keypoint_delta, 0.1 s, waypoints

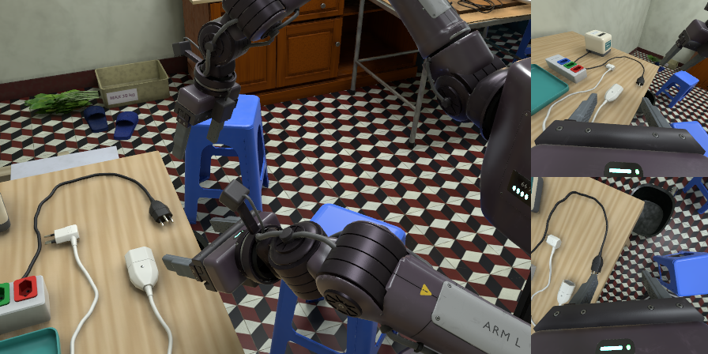R -124 532 830, -29 96 5, 59 14 80, 80. L -94 515 550, -67 44 60, 64 -6 77, 80. Camera 655, 0 59 81, 100 0 0

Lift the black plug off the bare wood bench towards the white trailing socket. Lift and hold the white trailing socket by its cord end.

R453538448510513539548495504 L446548548484511485496502475
